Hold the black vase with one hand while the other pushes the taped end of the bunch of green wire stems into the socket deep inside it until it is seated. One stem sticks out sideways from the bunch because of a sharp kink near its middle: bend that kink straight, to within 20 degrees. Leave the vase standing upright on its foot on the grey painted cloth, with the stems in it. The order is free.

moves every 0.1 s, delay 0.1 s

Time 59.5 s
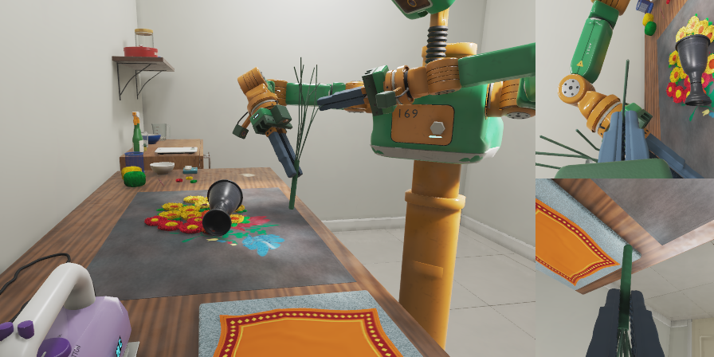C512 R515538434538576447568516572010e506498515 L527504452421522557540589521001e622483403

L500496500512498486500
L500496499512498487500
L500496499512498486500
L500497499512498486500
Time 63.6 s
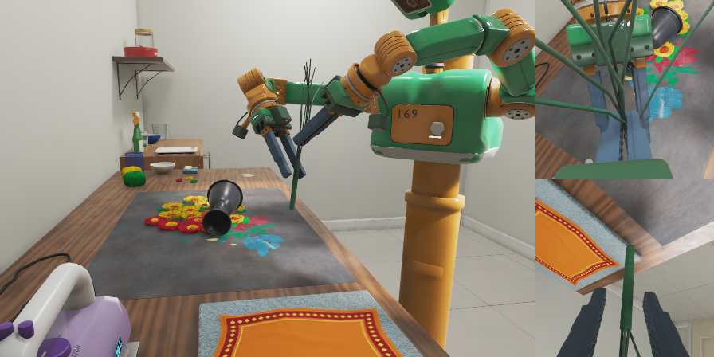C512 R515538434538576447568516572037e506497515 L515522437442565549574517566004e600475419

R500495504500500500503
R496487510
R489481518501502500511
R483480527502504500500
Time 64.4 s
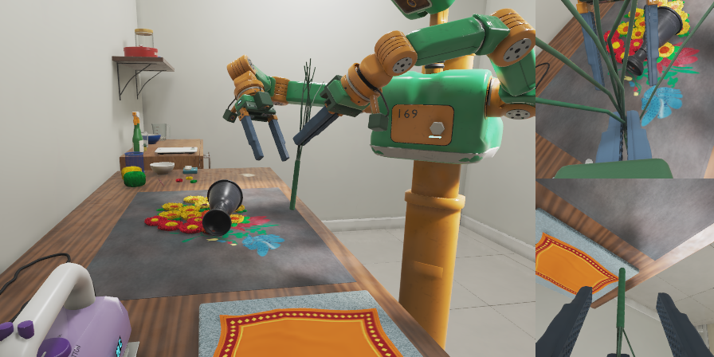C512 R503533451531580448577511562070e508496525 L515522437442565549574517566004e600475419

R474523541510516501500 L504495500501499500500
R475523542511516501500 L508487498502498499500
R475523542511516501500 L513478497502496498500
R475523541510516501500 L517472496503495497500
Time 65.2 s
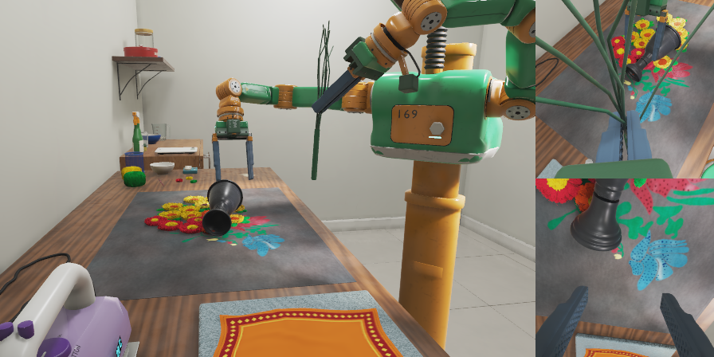C512 R481551483509592461597500524071e515500539 L523506435440564547567509574004e609466419

R477520539510515501500 L517469496505495497500
R482517533508513501500 L514475497504496497500
R488511522506509501500 L510483499
R495505510 L506492500501499500500
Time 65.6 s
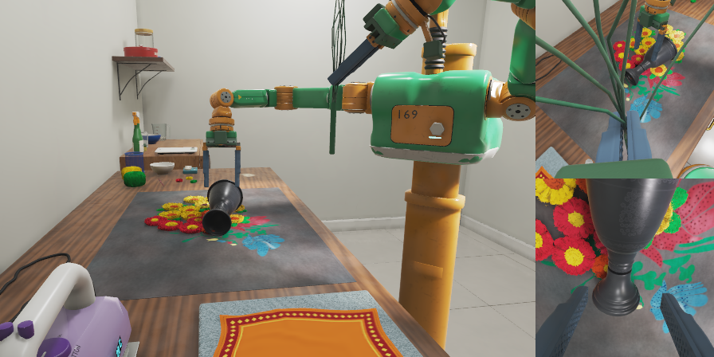C512 R470560500502596472600498501071e515501539 L530492433439564546560501580004e615461421

R499501503
hold
hold
R502510497501500500496
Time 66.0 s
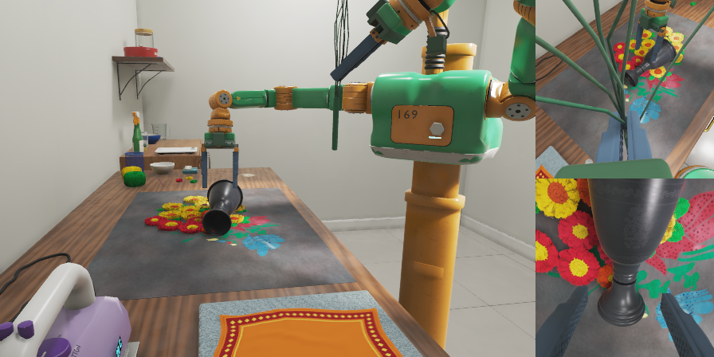C512 R469561501501597474600499499071e515501539 L531491433439564546560500580004e616461421

R502522494501500500489
R502531491 L501500500
R503534489500500501496
R503530491
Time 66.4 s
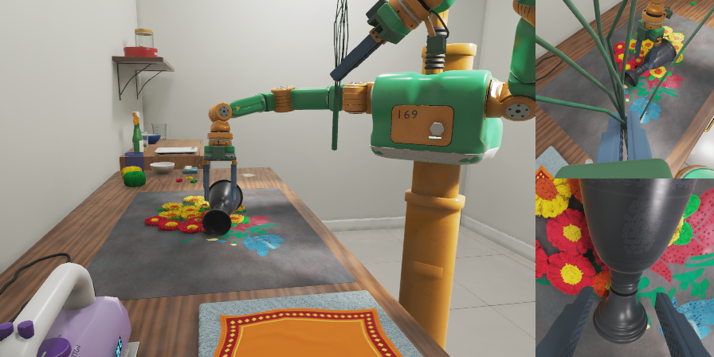C512 R469569499501597475600498499060e513502537 L531491433439564546560500580004e616461421

R502522494
R501515496 L503500501500500500500
R501510497
R502505499 L502500500
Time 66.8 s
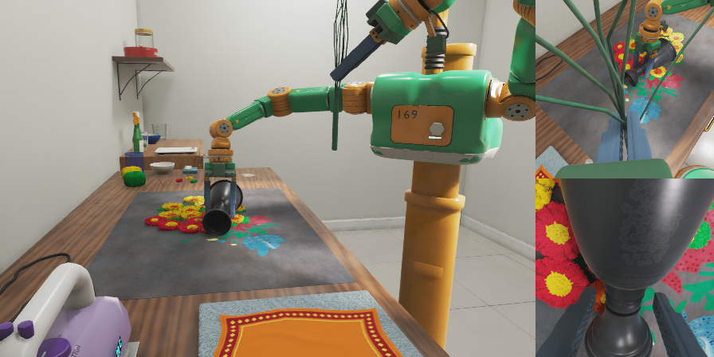C512 R469581495501597475600498498056e511504533 L531491433439564546560500580004e616461421

hold
hold
R501499500500499500470
hold
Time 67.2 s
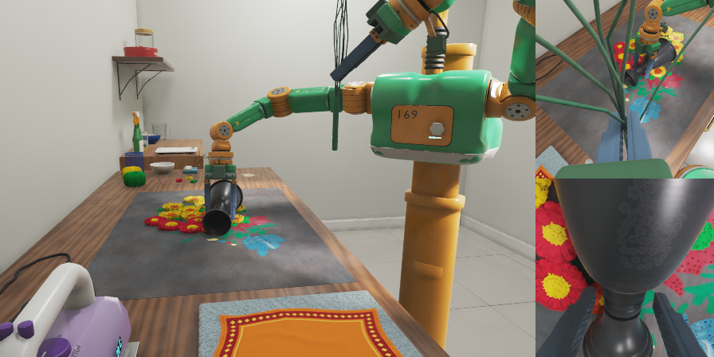C512 R469582495501597475600499499056e511504533 L531491433439564546560500580004e616461421

hold
hold
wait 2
R502491500500500501490
R502481500
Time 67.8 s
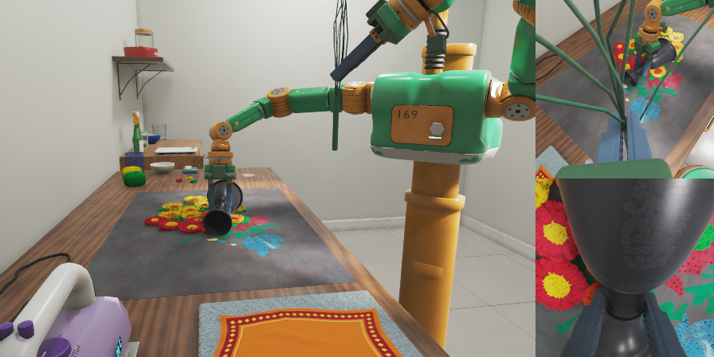C512 R469582495501597475600498499033e511504532 L531491433439564546560500580004e616461421

R502471500500498500500
R502464499500494501500
R502465499500489502500
R502473499500483504500
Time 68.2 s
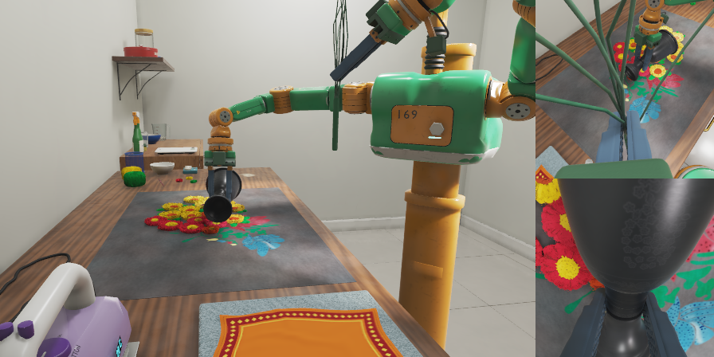C512 R469572495501597475600500502033e513502536 L531491433439564546560500580004e616461421

R502484499500474506500
R502494500500465508500
R501499500500455511500
R501500500500450513500
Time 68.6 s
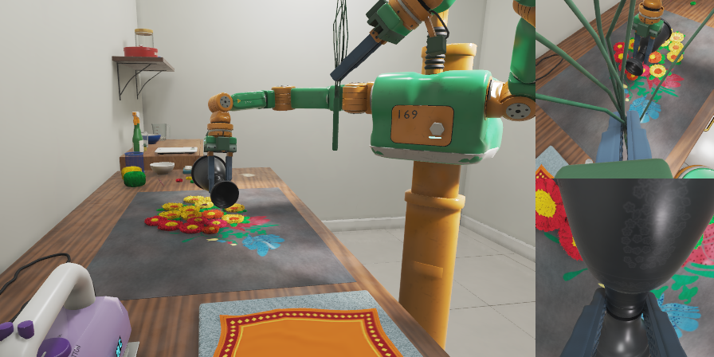C512 R470563495501597475591509540033e513501536 L531491433439564546560500580004e616461421

R502499500500447513500
R502499500500448513500
R502499500500447514500
R501499501500447514500
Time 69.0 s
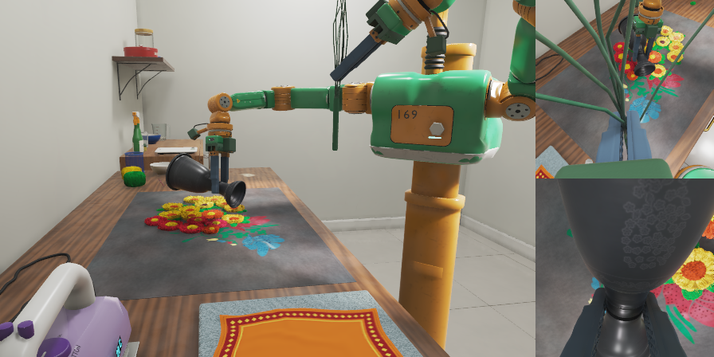C512 R470563495501597475536523591033e513501536 L531491433439564546560500580004e616461421

R501499501500447513500
R502499500500447513500
R502499500500447513500
R501499500500448513500
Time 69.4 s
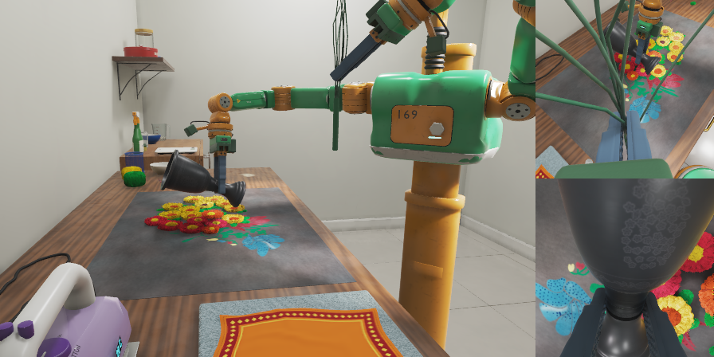C512 R470563495501597475455523587033e513501536 L531491433439564546560500580003e616461421

R501500500500453512500
R502499499499461510500
R507497493497474505500
R512495485495485501500
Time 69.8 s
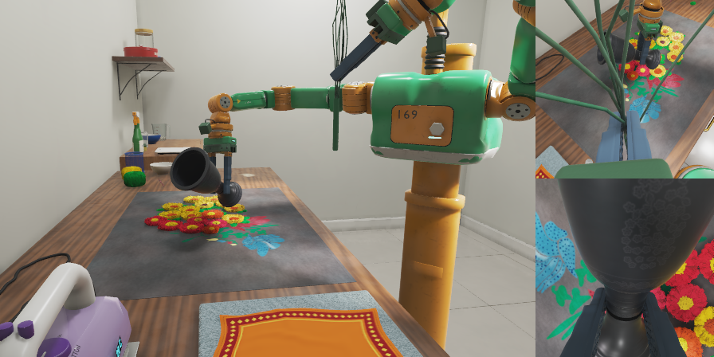C512 R469563495501597475408511537033e513501536 L531491433439564546560500580003e616461421

R517494478492488499500
R521493472490486498500
R522493470489486498500
R523494470489486497500
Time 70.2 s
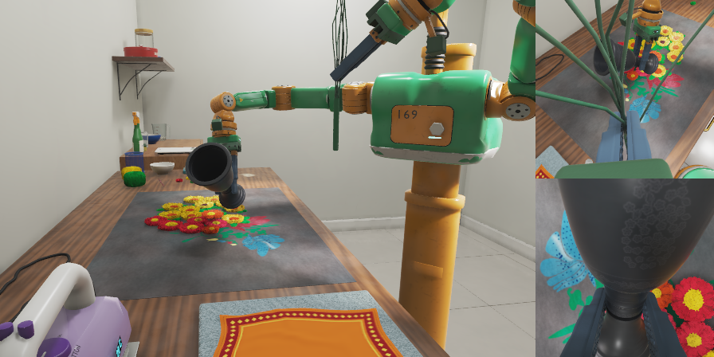C512 R475561488506594467402512517033e513501537 L531491433439564546560500580003e616461421

R523495471488486497500
R524496471488486497500
R526498472488487497500
R527500472487487498500
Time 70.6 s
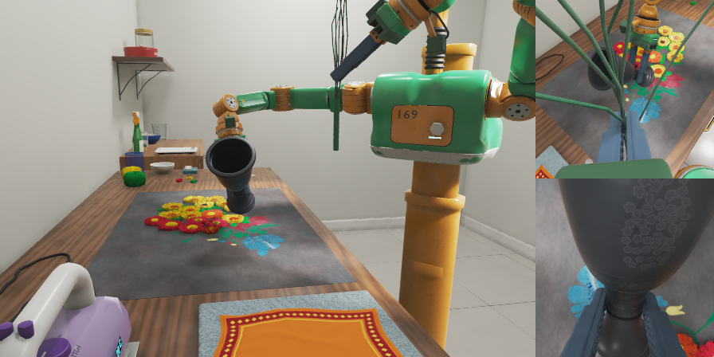C512 R485559474520587454402517491033e512501535 L531491433439564546560500580003e616461421

R526501473486487497500
R527503473487487497500
R528505473487488497500
R528506473486489497500e494504487 Le499501500
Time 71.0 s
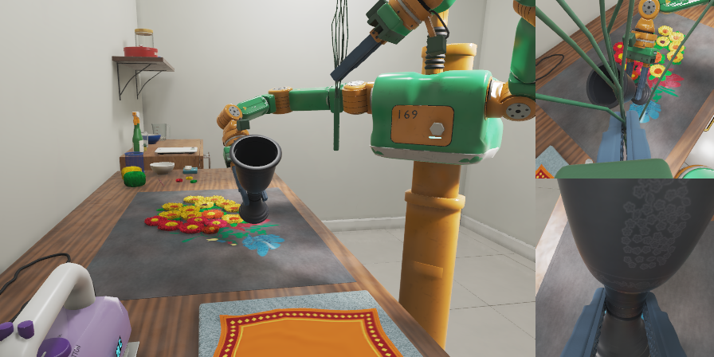C512 R496560462533576444407517468033e511503532 L531491433439564546560500580003e616461421

R528506475485490497500
R528507476485490497500
R529509475486490497500
R529510475485491497500 L501500501
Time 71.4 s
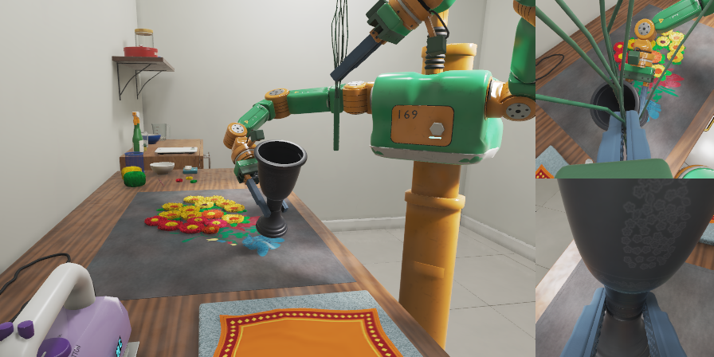C512 R508563451546561435414513450033e509505527 L531491433439564546560500580003e616461421

R530511475484491497500 L496502505
R529512477485492497500 L490505510
R525514480487493497500 L484508514
R519516485490495498500 L481509516
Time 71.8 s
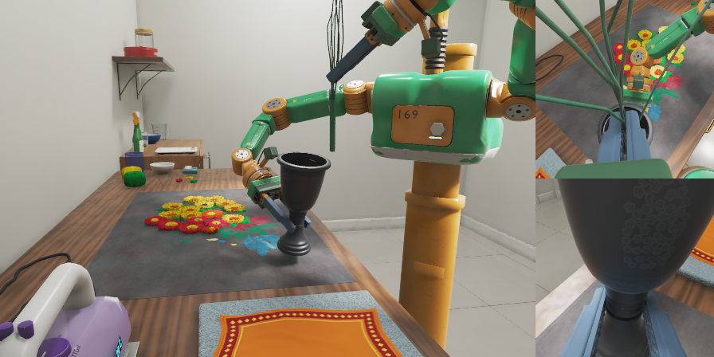C512 R519566441557545431421505439033e508513519 L529492434439564546560500580003e614461422

R511516492494498499500 L485513514
R505513498 L491516509
R502509501 L497515504
R502507501 L501513501
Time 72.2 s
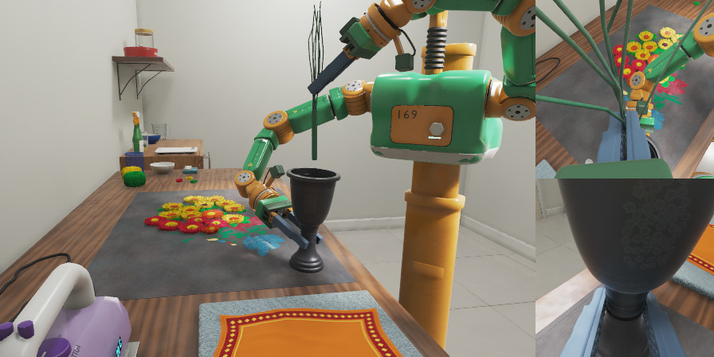C512 R525573436562533429425500434033e509521513 L521498440439564546560500580002e608463423

hold
R502507500502499502500 L501503499
L501501499
hold
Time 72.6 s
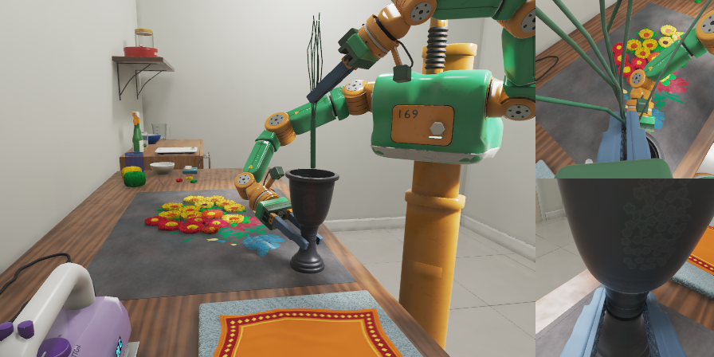C512 R525573436562532428424500434033e510522512 L521501440439564546560500580002e608464422

L501501500
R502504501 L498510502499500498500
R502502501 L494521504497500495500
L491531507495500493500
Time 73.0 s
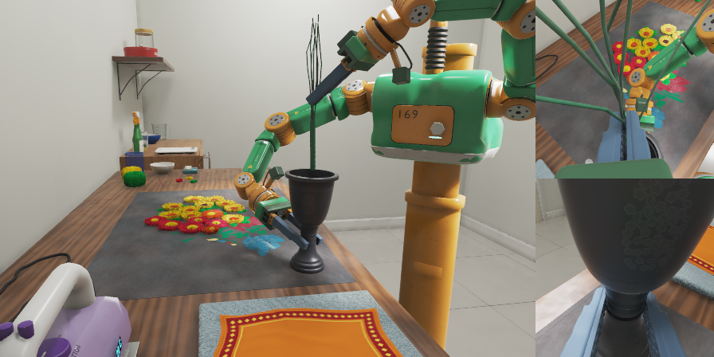C512 R525573436562532429425500434033e510522512 L521503441439565546560500580002e607464423

L490537509494499493500
L489540510494499493500e477517508
L490539509494499492500e476523506
L494535505496499494500e482521502
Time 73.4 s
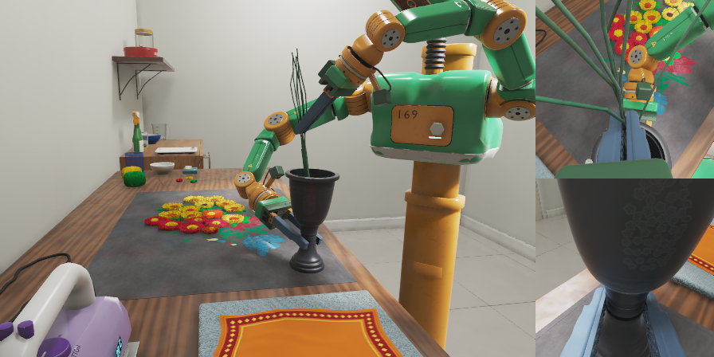C512 R525573436562533429425500434033e509521512 L516519444447575540560499580002e598469426

L499530501497500497500e490516498
L503523499e496511496
L505516499e499506496
L504508499e500503498
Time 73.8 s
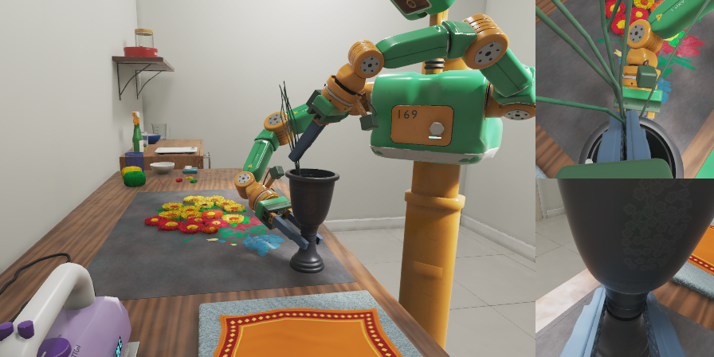C512 R525573436562533429425500434033e509521512 L513531445452580536560499580002e593476426

Le499502500
hold
hold
L502500499
L501501498
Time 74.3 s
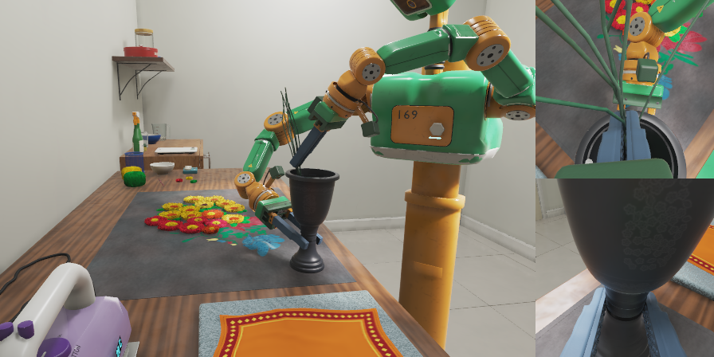C512 R525573436562533429425500434033e509521512 L514534445452580536559500580002e593477425

L501503499
L502504499
L503504499
L503504499
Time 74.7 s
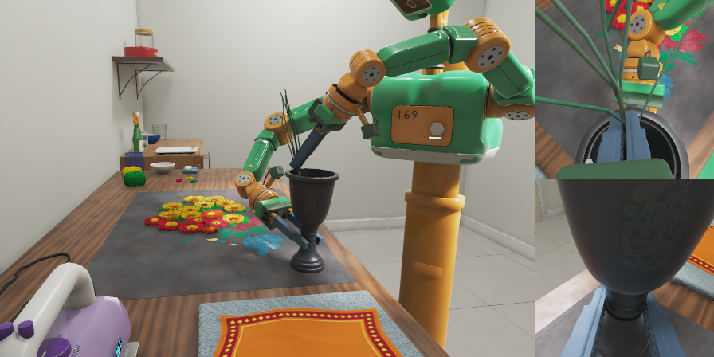C512 R525573436562533429425500434033e509521512 L514535444452580536559500580002e593478425

L503505500
L503506500
L503507499
hold
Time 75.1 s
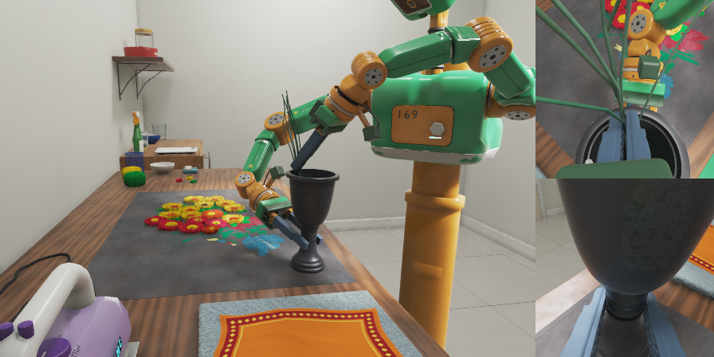C512 R525573436562533429425500434033e509522512 L515536444451579536559500581002e594478424

hold
L502507500499500498500
hold
hold
